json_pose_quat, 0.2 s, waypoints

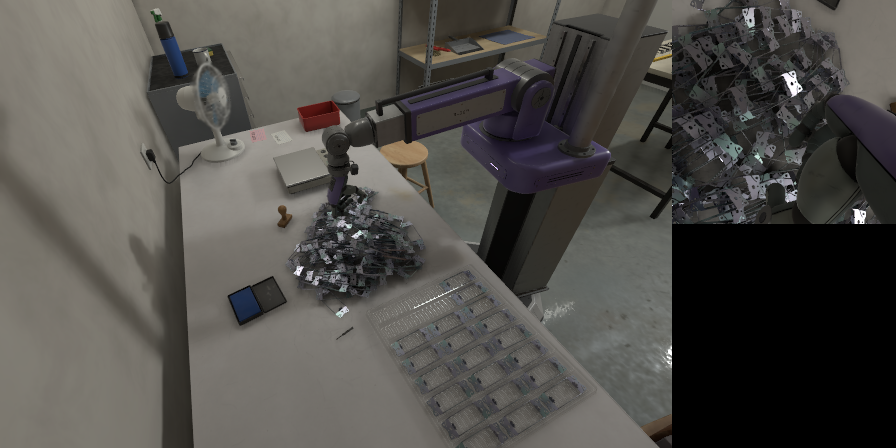R 558 46 134, -60 5 -80, 80 11 -60, 22, tips 17 19 106, 16 76 105, 6 36 87, -9 31 78, -18 32 70. Base. Camera 753 825 819, -12 -73 -68, -97 24 -9
{"arm": {"position": [0.558, 0.046, 0.134], "rotation": [0.251, -0.638, -0.701, 0.196], "gripper": 0.022, "thumb": [0.017, 0.019, 0.106], "index": [0.016, 0.076, 0.105], "middle": [0.006, 0.036, 0.087], "ring": [-0.009, 0.031, 0.078], "little": [-0.018, 0.032, 0.070]}, "base": [0.000, 0.000, 0.000]}

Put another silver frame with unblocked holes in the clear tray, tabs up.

{"arm": {"position": [0.573, -0.076, 0.124], "rotation": [0.172, -0.532, -0.814, 0.157], "thumb": [0.017, 0.020, 0.106], "middle": [0.006, 0.037, 0.087], "ring": [-0.009, 0.031, 0.077], "little": [-0.017, 0.032, 0.070]}, "base": [0.000, 0.001, 0.000]}
